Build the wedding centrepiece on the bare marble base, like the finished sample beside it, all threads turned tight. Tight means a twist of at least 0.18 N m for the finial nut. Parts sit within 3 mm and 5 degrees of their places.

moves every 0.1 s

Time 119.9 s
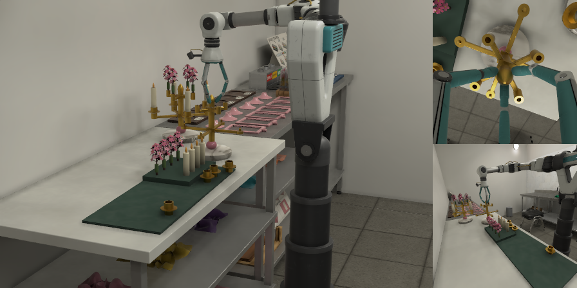C515 R493627878500600500556500583022t500482699i516509699m486507699e579544854

R500499498500567500500t500515495i484491494m516490493
R500499498500568500500i485490494
R500499498500568500500t500513496
R500498498501568500500e498499500
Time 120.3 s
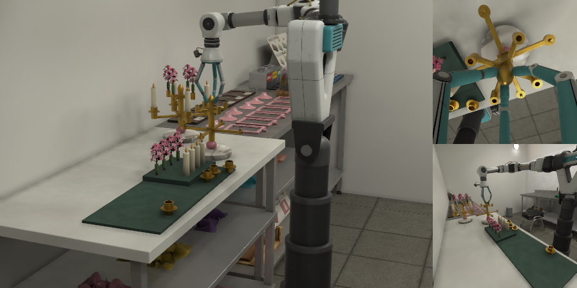C515 R493627878500600500598500520021t500483699i516509699m486507699e579544854

R500498499501568500500
R499498499500567500500
R500499499500567500500e496498500
R500499499500568500500
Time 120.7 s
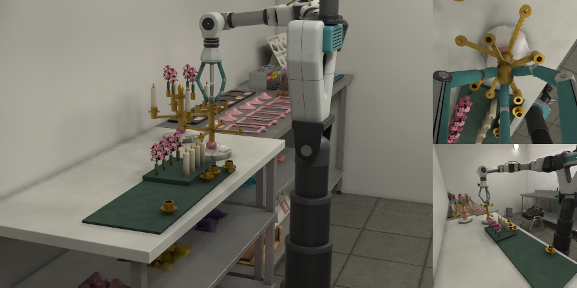C515 R493627878500600500584500446021t500483699i516509699m486508699e579544854

R500498499500568500500
R500499499500568500500
R500499500500568500500
R500499500500568500500t500511497i487491496m513490495e496499500
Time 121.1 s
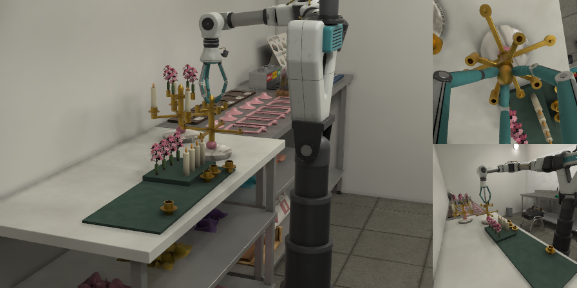C515 R493627878500600500521500402021t500483699i516509699m487508699e578543854

R500498500500568500500t500510497i489492496m511491496
R501498500500567500500t500511497i487491495m512490495
R501499500500567500500t500510497i488493496m510491496
R501499500500568500500e497499500
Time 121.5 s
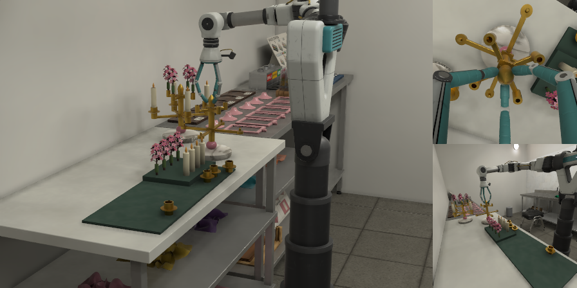C515 R493627879500600500447500415022t500483699i517509699m487508699e578543854

R501499499500568500500t500511497i486492495m512490495
R501499499500568500500t500513496i484490494m514489494
R501499499500567500500m515488494
R501499499500564500500t500511497i486492495m512490495
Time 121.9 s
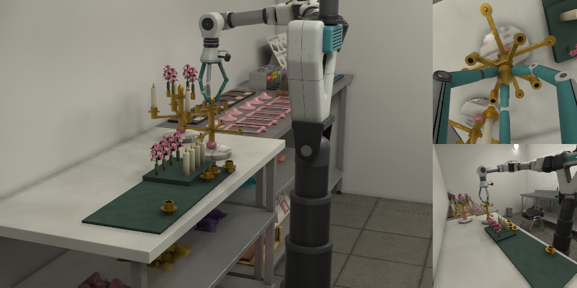C515 R493627879500600500403500476021t500483699i517509699m487507699e578542853

R501499499500546500500t500509497i489494496m509492496
R501499499500526500500
hold
hold
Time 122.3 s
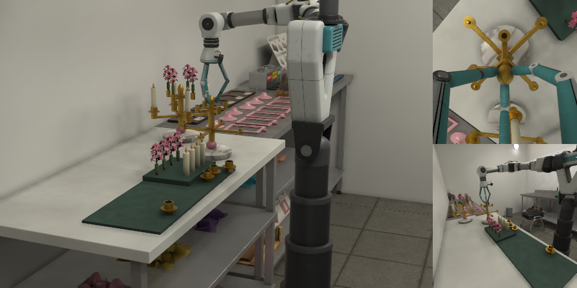C515 R493627879500600500400500508022t500482699i517509699m487507699e578543854

hold
hold
R501499498500502500500t500505499i494497499m504496499e497497500
R501499498500505500500t500499500i500500501m500500501
R500498498500507500500i501500500m499500500
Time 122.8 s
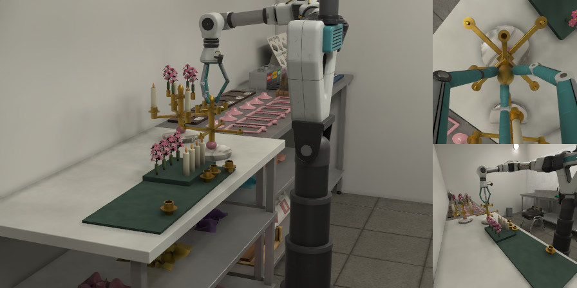C515 R493627879500600500401500510023t500482699i518509700m486508700e578542853

R500498498500504500500t500498500i501500499m499501499
R500498498500483500500t500498500i502501499m498501499
R500498498500459500500t500497500m498501500
R500498498501440500500i502502500m496502500
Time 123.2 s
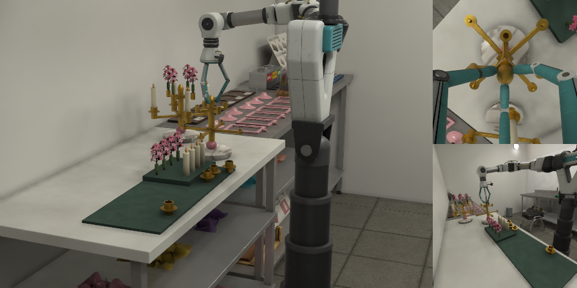C515 R493627879500600499400500496028t500478699i520510699m484509699e578542853

R500499497500432500500t500498500m495503500
R500498497500430500500
R500498497500429500500t500499500e498501500
R501498497500428500500
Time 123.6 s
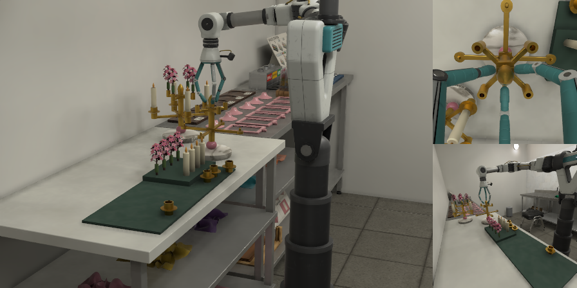C515 R493627879501600500432500426035t500476699i521511699m479511699e578543853

R500498497500428501500i500501501
R501499497500428500500m500501501
R501499498500429500500
R501498498500428500500e499501500
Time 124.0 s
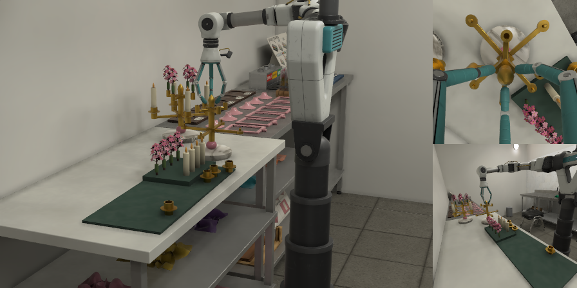C515 R492627878500600500508500400036t500476699i521512700m479512700e578543854

R502498498500428500500
R502498497500428501500
R502499497500429501500
R502499498500429500500e500501500
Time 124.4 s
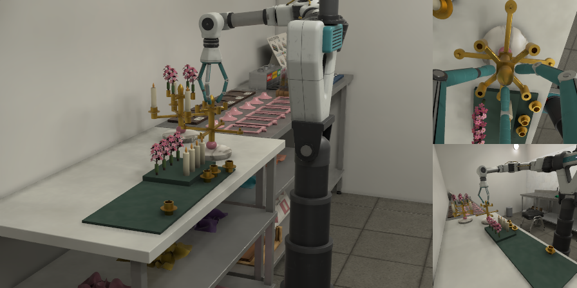C515 R493627878500600500579500438036t500476699i521512700m479513700e579544854

R502498498500428500500
R501498498500428500500
R501498498500428501500
R502499499500428501500
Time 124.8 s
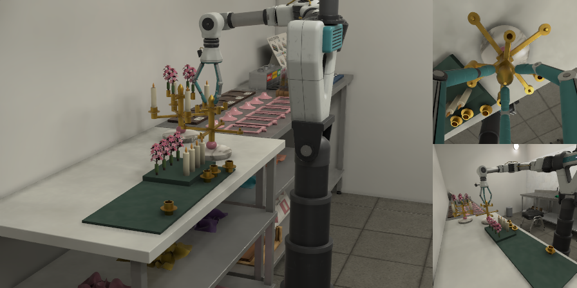C515 R493627878500600500599500516036t500476699i521512700m479513700e579544854

R502499499500428500500e500502500
R501498499500428500500
R500498499500429500500
R500498500500429500500e498501500
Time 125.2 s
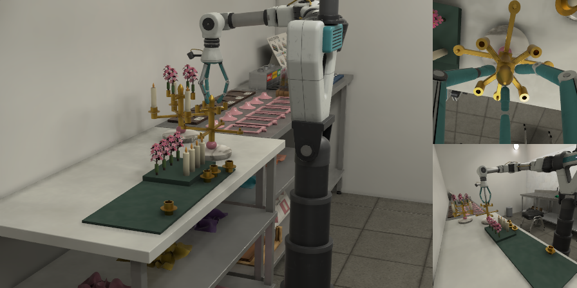C515 R493627878500600500555500583036t500476699i521512700m479513700e579544854

R501499500500428501500
R501499500500428501500
R501499499500428500500
R500498499501428500500e497501500
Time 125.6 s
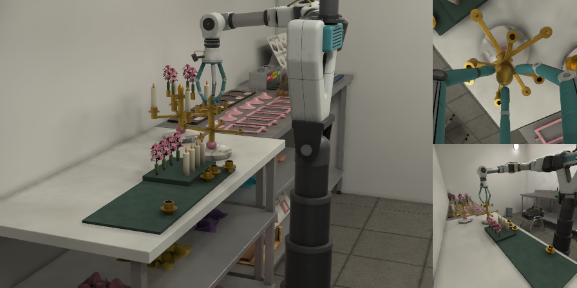C515 R493627879500600500477500597036t500476699i521512700m479513700e579545854

R499497499500431500500
R500496497500444500500
R501496496500459500500
R502497496500476500500
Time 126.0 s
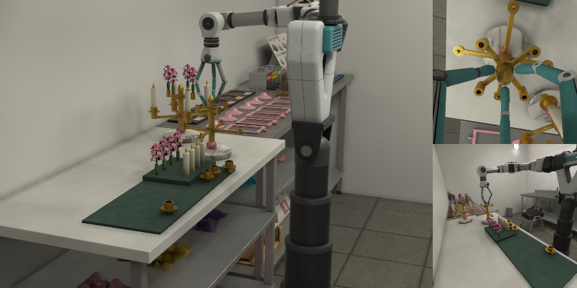C515 R493627879500600500421500561036t500476699i521512700m479513700e579545854

R501497497
hold
hold
hold
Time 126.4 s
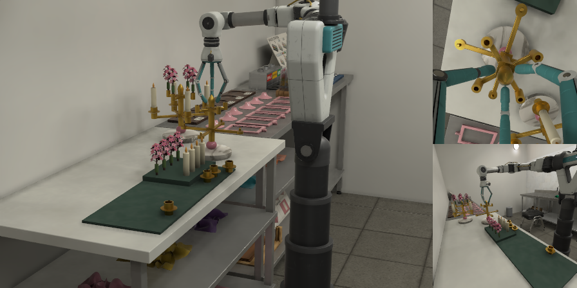C515 R493626878500600500415500553036t500476699i521512700m479513700e579545854

R501499498500503500500t500502501i497498500m503498500
R501499498500506500500t500504501i495497500m505497500
R501499498500508500500t500505500i495497500m505497500
R501498499501512500500t500506500i495497500m505497500
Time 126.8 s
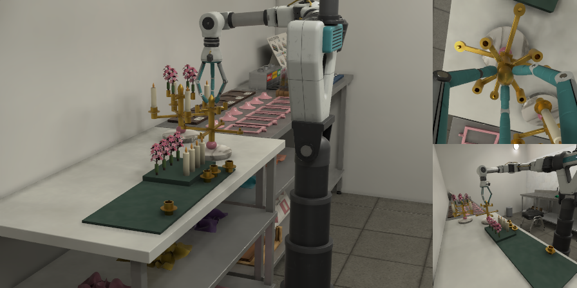C515 R493627878500600499417500556028t500479700i518510700m483510700e579545854

R501498498501528500500t500504498i496498498m504497498e499499500
R500498498500547500500t500507497i490495496m510494496
R500498498500562500500t500512495i482492493m515490493
R499498498500568500500t500510497i484493494m514491494e496499500
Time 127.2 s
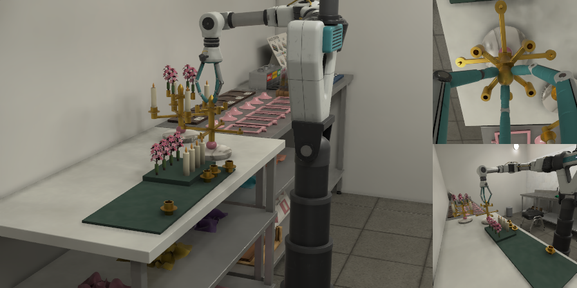C515 R493627878500600500450501587023t500483699i517508699m485509699e579545854

R499498498500570500500i484494494
R499497499500571500500t500510497m514492495
R500497499501571500500i484493495m515492495
R500497499501571500500m516492494e498499500
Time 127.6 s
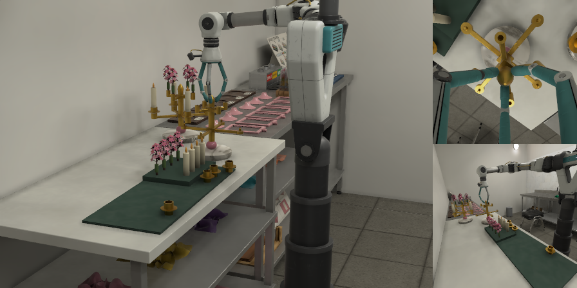C515 R493627878500600499528501596022t500483698i516508699m484509699e578544854

R500497499501571500500t500511496i483493494m517491493
R500497499500571500500
R500498500500571500500i482493494
R500498500500571500500t500511497m518491493e497499500
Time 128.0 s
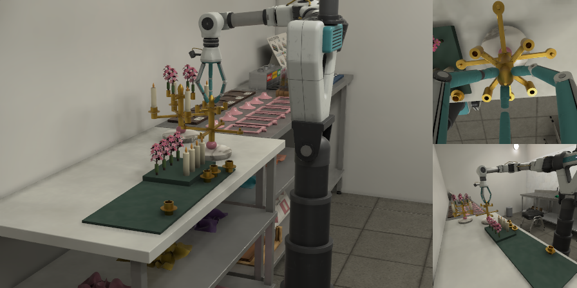C515 R493627878500600499589500546022t500483698i516509699m484509699e578544854

R500497500501571500500
R501497500501571500500
R501498500500571500500
R501498500500571500500e498499500
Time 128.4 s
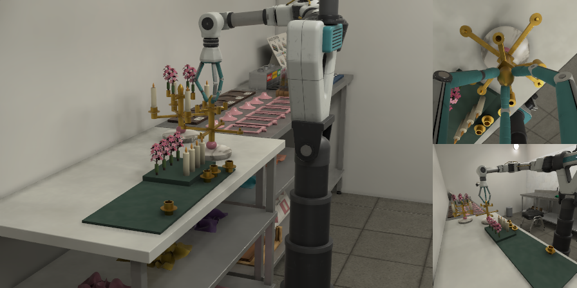C515 R493627879500600500594500467022t500484698i515509699m484510699e578544854

R502498499500571500500
R502498499500571499500
R502498499500571499500
R502498499500571499500e500498499
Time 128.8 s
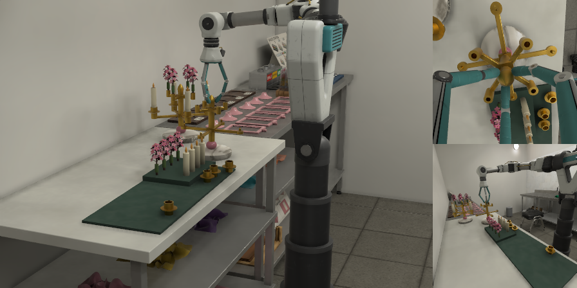C515 R493627879500600499541499409022t500485698i516509699m485510699e578543854

R502498498500571500500
R502497498500571500500
R502498498500571500500
R501498498500571500500t500509498i481492493m518490493
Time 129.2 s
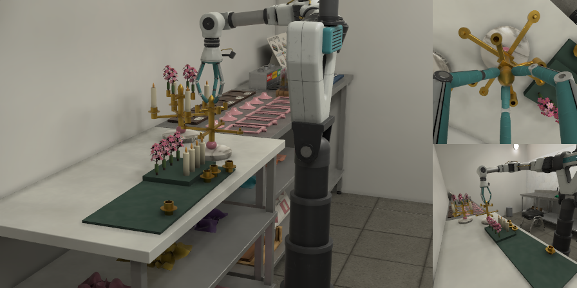C515 R493627879500600499462499408022t500485698i516509699m485510699e579543853

R501498498500571499500e497499500
R501498498500572499500
R500498498500572500500
R500498498500568500500e498499500
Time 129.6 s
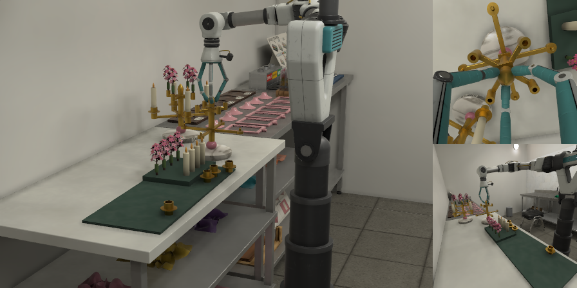C515 R493627879500600499410500456022t500484699i516509699m485510699e579542854

R501498498500548500500
R500498498500526500500t500510497i480494493
hold
hold
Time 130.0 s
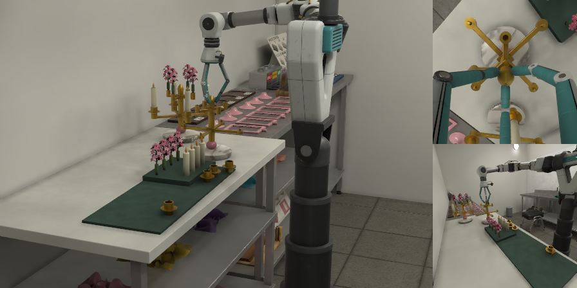C515 R493627878500600499400500506022t500484699i516509699m485510699e579542853

hold
hold
R500498498500503500500t500505498i490497497m509495497
R500498498500506500500t500501500i500500501m501500500
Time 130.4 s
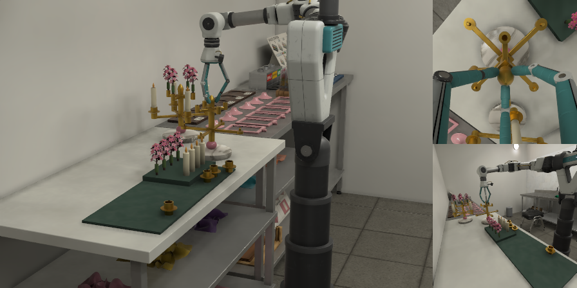C515 R493627878500600499400500508022t500483699i516509699m485510699e579542853

R501498498500508500500t500499500i501501500m499501500
R501498498501504500500t500499500i501501500m499501500
R501498498501483500500t500498500i501501500m498501500
R501498499500459500500t500498500i502502500m498501500
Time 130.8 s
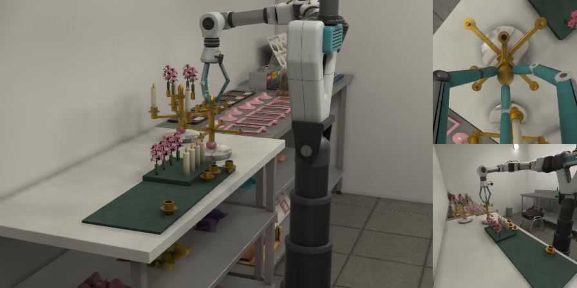C515 R493627878500600500400500509027t500481699i519510700m483511699e579542853

R501499499500440500500t500495500i503502500m496501500
R501499499500432500500e499501500
R501498499500429500500
R500498499500429500500
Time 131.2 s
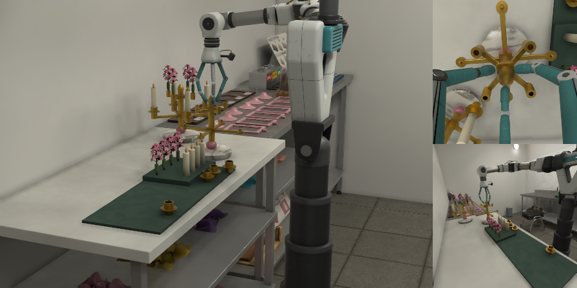C515 R493627879500600500426500433035t500476699i521512700m479512700e579542853

R500498499500429500500
R500498499500428501500
R500499499500428501500e499501500
R500498499500428501500
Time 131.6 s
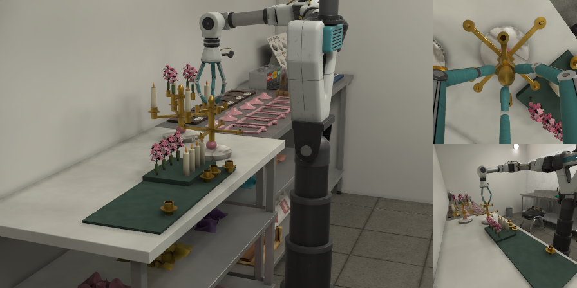C515 R493627879500600499498499400035t500476699i521512700m479512700e579543854

R500498498501429500500
R500498498501429500500
R500499497500428500500
R500499498500428500500e498502500
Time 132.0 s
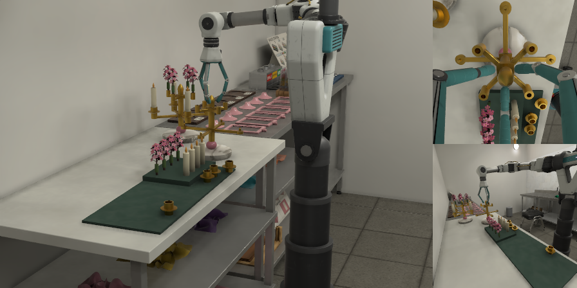C515 R493627879500600499572499431035t500476699i521512700m479512700e578543854

R500498498500428500500
R500498497500428501500
R500498497500428501500
R501499497500429500500e499501500
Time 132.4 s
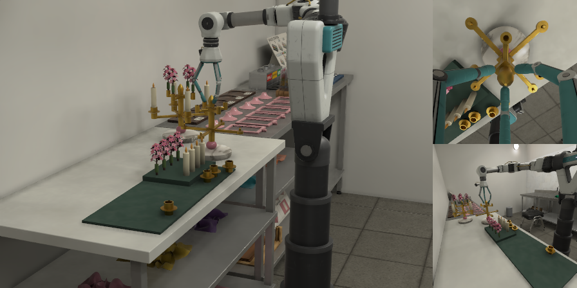C515 R493627879500600499600500496035t500476699i521512700m479512700e578544854

R501499498500429500500
R500498498500429500500
R501498497500428500500
R502498498500428501500e502501500
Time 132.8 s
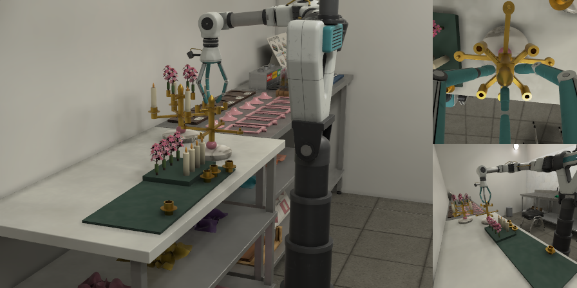C515 R493627878501600500564500577035t500476699i521512700m479512700e578544854

R502498498500428501500
R502498498500429500500
R501498498500429500500
R501499498500428500500
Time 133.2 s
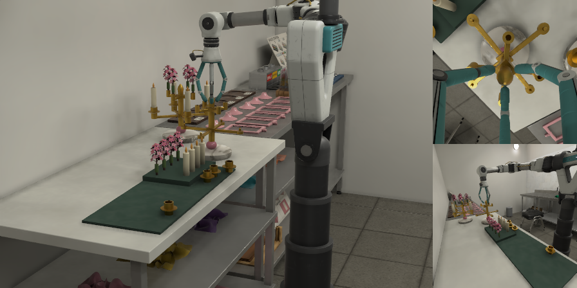C515 R493627878500600500487500599035t500476699i521512700m479512700e579544854

R501499498500428500500e499501500
R502499498500431500500
R501498498500443500500
R501498499500459500500
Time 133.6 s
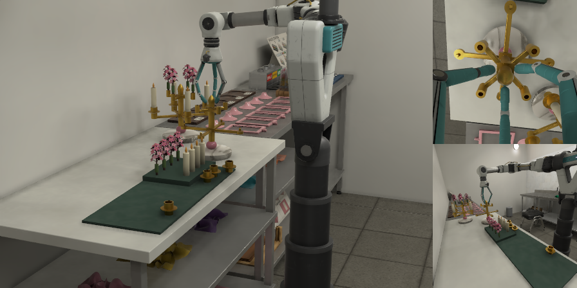C515 R493627878500600500424500565035t500476699i521512700m479512700e579544854

R501499499500476500500
hold
hold
hold
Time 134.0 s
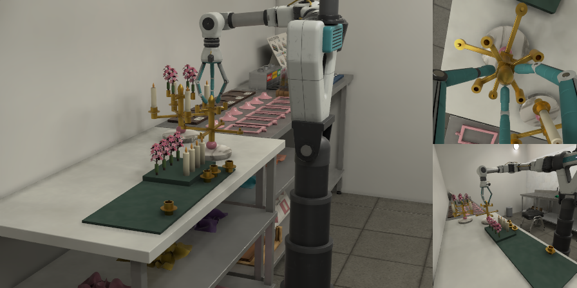C515 R493627878500600500415500553035t500476699i521512700m479512700e579545854

hold
R501498498500503500500t500502500i496498499m502498500
R501498498500506500500t500504500i494497499m504497500
R500498498500508500500t500504500m504498500
R500498498500512500500t500504500i500501500m505498500
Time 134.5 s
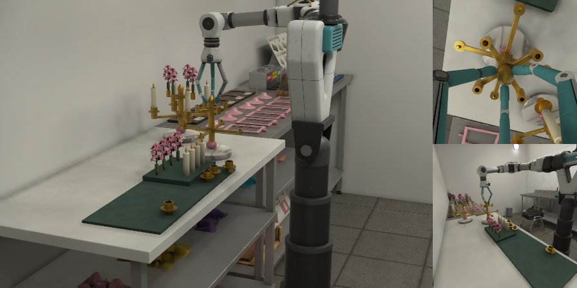C515 R493627878500600500418500557027t500480699i518510699m483510700e579545854

R500498498500528500500t500504500i500501500m504498500
R501498498500547500500t500501500i498499500m502499500e498498500
R500498498501562500500t500504498i492495498m506495497
R500498498501568500500t500509497i487492496m512492495
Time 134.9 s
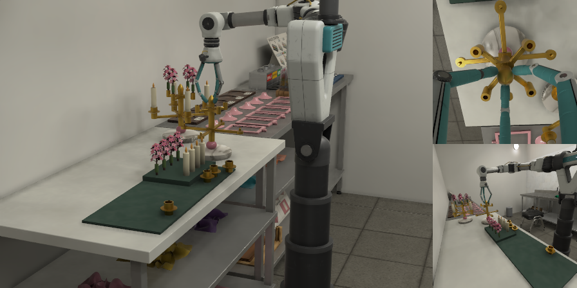C515 R493627878500600500450500587025t500481699i517509700m485510700e579544854

R500499498501570500500t500510497i487493495m512491495
R500498498500571500500t500509498i489495496m511492496
R500498498500571500500e497500500
R499498498500571500500
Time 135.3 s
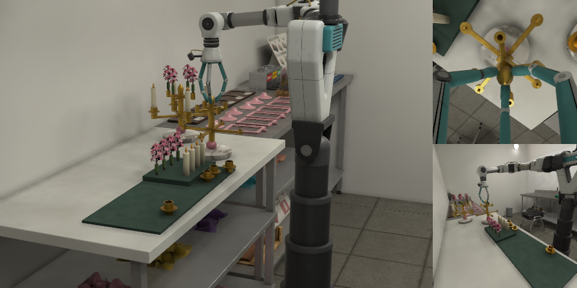C515 R493627878501600500528500596023t500482699i516509699m485509699e578544854

R499498498501571500500m511491495
R499498499501571500500
R499498499501571500500e497499500
R500498499500571500500t500509497i488493496m513489495
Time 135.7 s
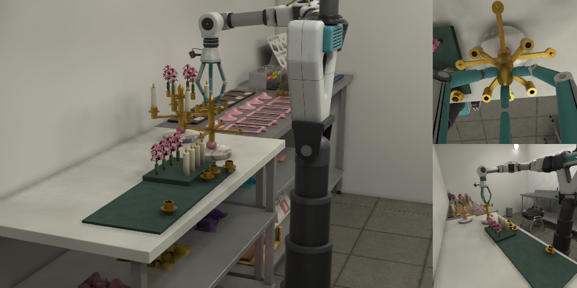C515 R493627878501600500589499545023t500483699i515509699m484509699e578544854

R500498499500571500500t500510497i486492495m515488494
R500498499500571500500t500512496i484492494m517487493e497499500
R500498499501571500500
R500498499501571500500t500511496
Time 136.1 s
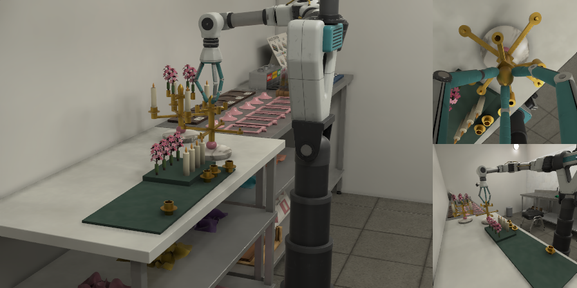C515 R493627878501600499594499466022t500483698i515510699m484510699e578543854

R500498499501571500500i485491494m516487493
R501498499500571500500e498499500
R501498499500571500500
R501498499500571500500
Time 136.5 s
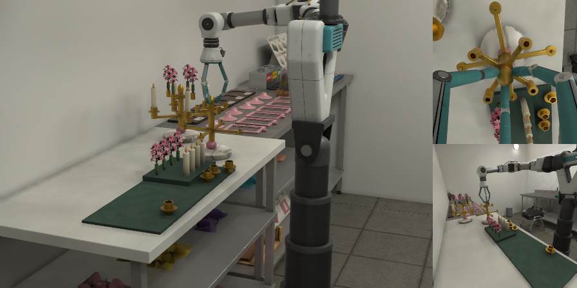C515 R493627879500600499549499413022t500483698i515510699m485510699e578543854

R501498499500571500500
R501498499500571500500
R501498499500571500500e499498500
R501498499500571499500
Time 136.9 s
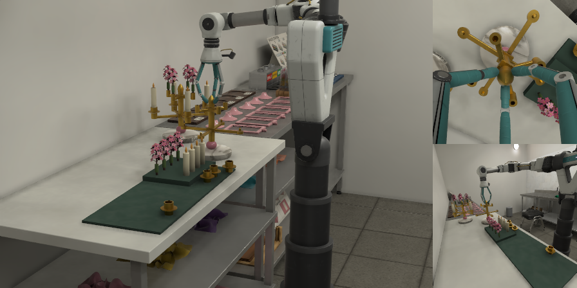C515 R493627878500600499461499408022t500483698i515509699m485509699e579543854

R501498499500571499500
R501498499501571500500i483492494m515486493
R501498499501571500500
R502498499500568500500e499499500
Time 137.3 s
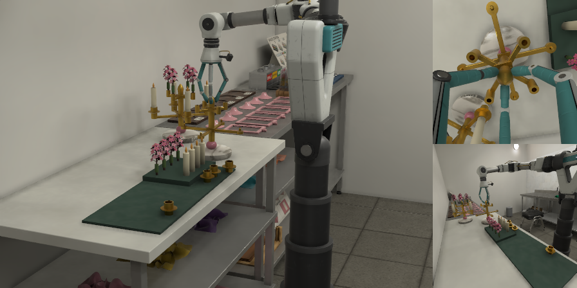C515 R493627878500600500406500465022t500482698i516509699m485508699e579542853

R502498499500549500500
R501498499500527500500
hold
hold
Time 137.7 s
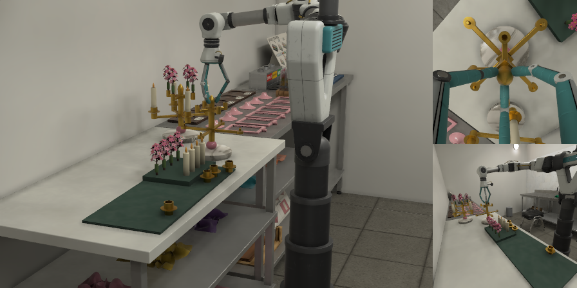C515 R493627878500600500400500507022t500482698i515509699m485508699e579542853

hold
hold
R502498499500503500500t500506498i492496497m507494497
R502498499500506500500t500501500i500500501m500500501
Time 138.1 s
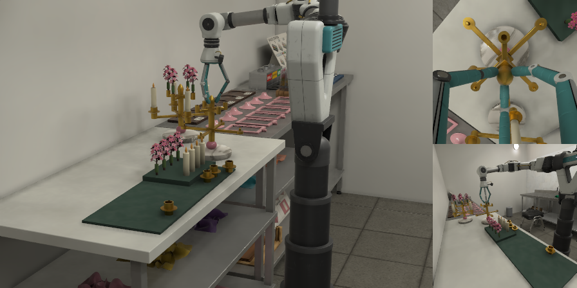C515 R493627878500600500400500507022t500482698i515509699m485508699e579542853

R501498499500508500500t500499500i501501500m499500500
R501498498500504500500t500498500i501501500m499500500
R501498498500483500500t500498500i501501499m498500499
R501498498500458500500t500497500m498501500
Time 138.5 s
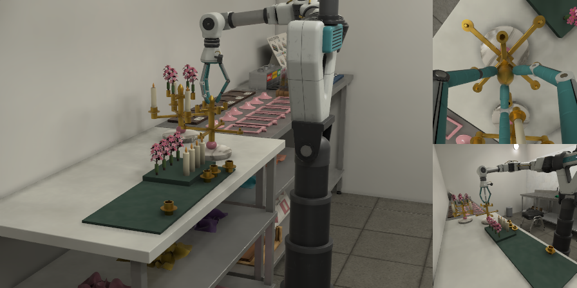C515 R493627879500600499400500510027t500480699i518511699m483509699e579542853

R501499499501440500500t500499500i501501500m498501500
R501499499501432500500e499501500
R500498499500429500500t500499500i502501500m498502500
R500498499500428500500t500499500
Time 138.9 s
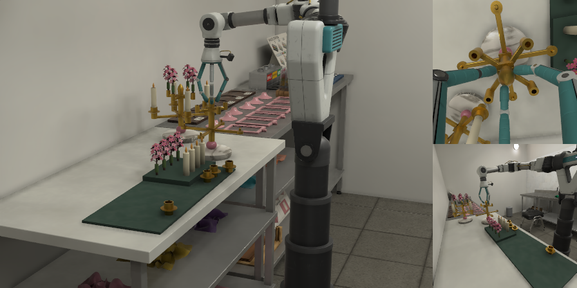C515 R493627879500600500419500441031t500478699i519512699m481510699e579542853

R499498498500428500500
R500499498500429500500t500499500m499501500
R500499498500429500500t500498501e497502500
R500498498500428500500i501500500
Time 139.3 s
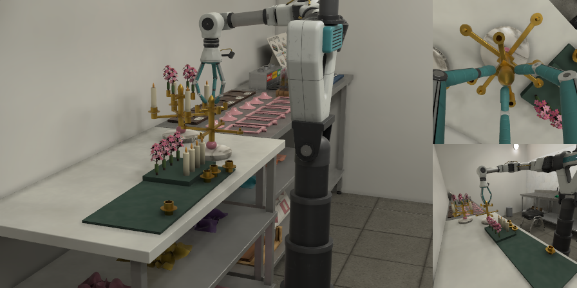C515 R493627879500600499488499401035t500476699i520512699m479512699e578543854

R500498498500428501500
R500498498500428501500
R500499498500428500500e498501500
R500498498500428500500
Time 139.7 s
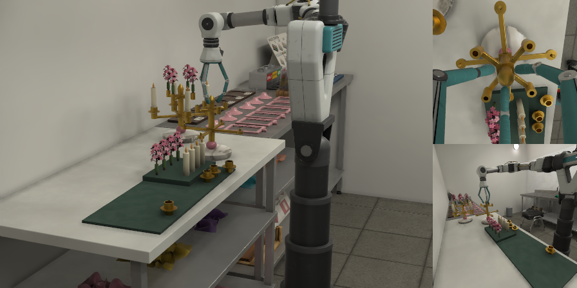C515 R493627879500600499565499424036t500475700i521512699m479512699e578544854

R500498497500428500500
R500499497500429501500
R501499497500429501500e500501500
R501498498500429501500
